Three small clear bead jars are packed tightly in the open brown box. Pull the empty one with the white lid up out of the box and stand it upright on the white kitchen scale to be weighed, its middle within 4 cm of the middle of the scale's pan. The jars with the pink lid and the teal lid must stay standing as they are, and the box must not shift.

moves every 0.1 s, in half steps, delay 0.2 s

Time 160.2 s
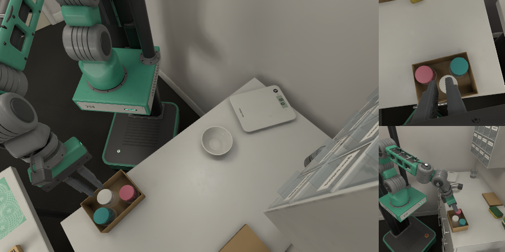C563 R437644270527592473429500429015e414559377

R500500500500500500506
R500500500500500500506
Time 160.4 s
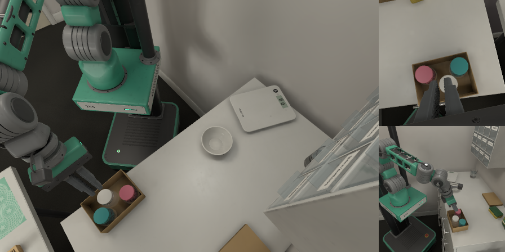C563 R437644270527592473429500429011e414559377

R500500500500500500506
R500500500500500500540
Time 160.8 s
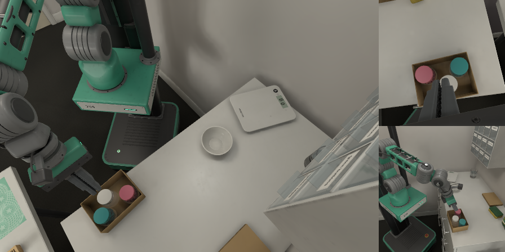C563 R437644270527592473429500429003e414559377

R480532509500500500540
R477540509500498500540
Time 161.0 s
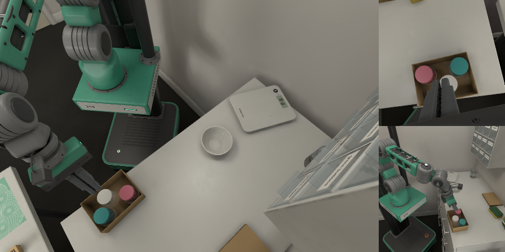C563 R437644270527592473429500429003e414559377

R480542509500498500540
R488536504500498500540
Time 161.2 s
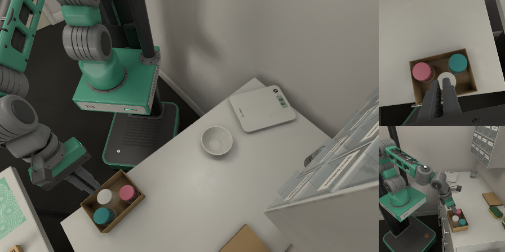C563 R435647271527592473429500429011e414560378

R496524499
R498510499
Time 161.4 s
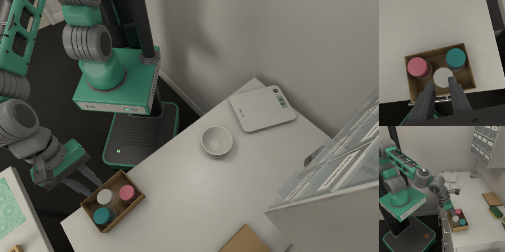C563 R433652272527592473430500429029e414560377

hold
hold
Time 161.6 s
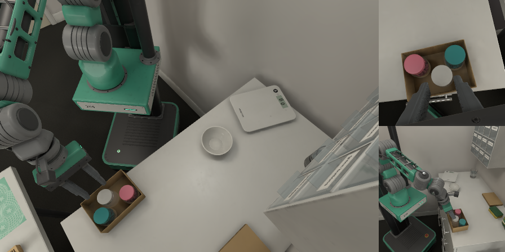C563 R432654272528592473430500428047e414561376

R500500500
hold
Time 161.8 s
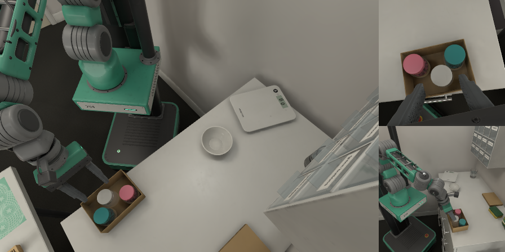C563 R432655272527592473430500428060e414561376

hold
R505512496
R510526492
R512538489
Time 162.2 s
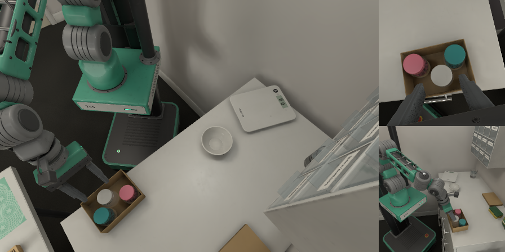C563 R432655272527592473430500428060e414561376

R513542487
R513538487
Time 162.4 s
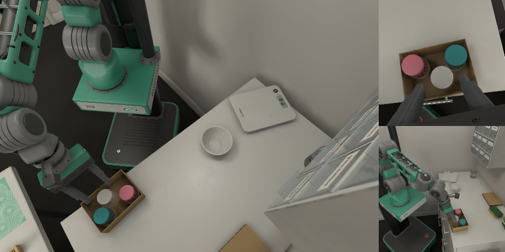C563 R433658271527592473430500428060e414561375

R509534489
R507524493500502500500
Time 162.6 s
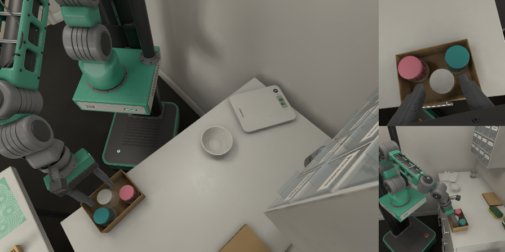C563 R435663270527592473430500428060e414562372

R505516496
R504508498
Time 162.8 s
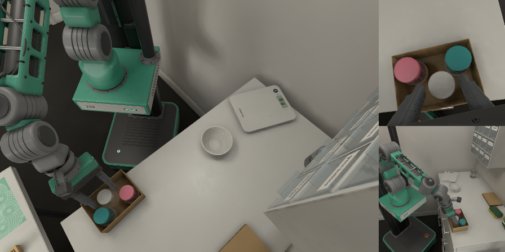C563 R436666269527592473430500428060e414563370

hold
hold
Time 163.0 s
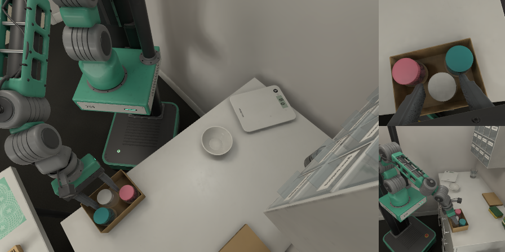C563 R436667268527593473430500429060e414563369

hold
R498500499500500500496
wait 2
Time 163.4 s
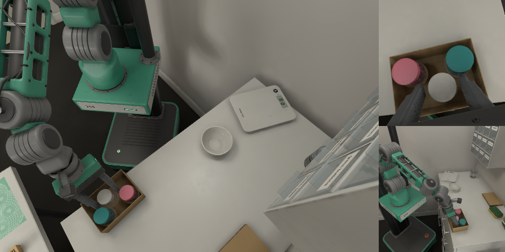C563 R436668268527592473430500429060e414564369

R500498500500500500496
R500498500500500500496
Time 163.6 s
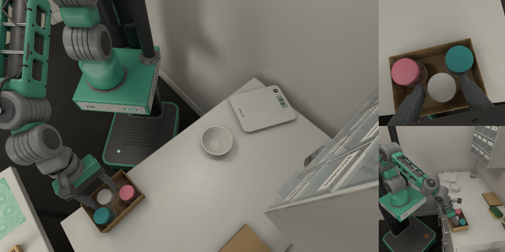C563 R436668268527592473430500429059e414564369

R500500500500500500496
R500500500500500500496
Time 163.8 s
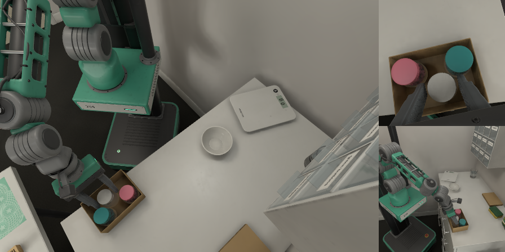C563 R436668268527592473430500429055e414564369

R500500500500500500496
R500500500500500500496
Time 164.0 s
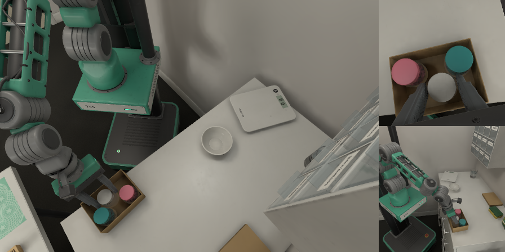C563 R436667268527592473430500429051e414564369

R500500500500500500496
R500500500500500500496
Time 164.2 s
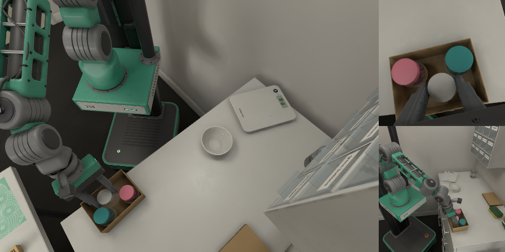C563 R436668268527592473430500429047e414564369

hold
R500498500500500500496
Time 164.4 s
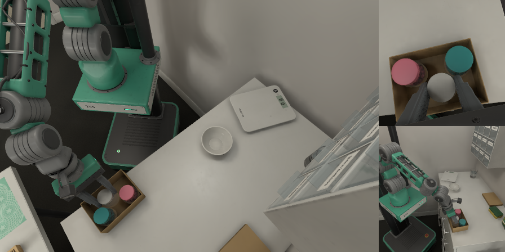C563 R436668268527592473430500429043e414564369

R500488500
R500476500
R500458500
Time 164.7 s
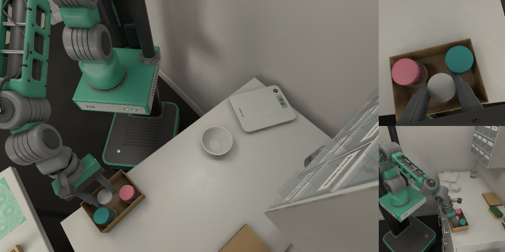C563 R436667268527592473430500429043e414563369

R500444500
R500428500
